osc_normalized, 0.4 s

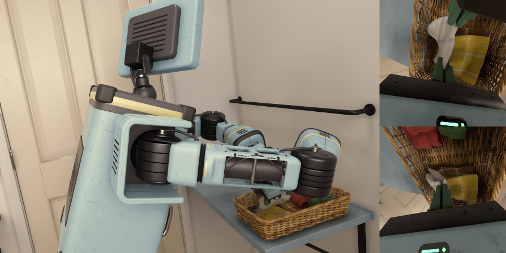R 539 -41 906, -15 47 -87, -3 -88 -47, 2. L 455 -25 886, 26 45 -85, -3 -88 -47, 3. Base. Camera -94 -882 1352, 33 93 -17, 93 -35 -13

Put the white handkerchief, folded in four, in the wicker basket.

[0.000, -0.130, -0.087, 0.032, 0.003, 0.001, 1.00, -0.002, -0.126, -0.089, 0.024, -0.005, 0.002, 1.00, 0.000, 0.000, 0.000]
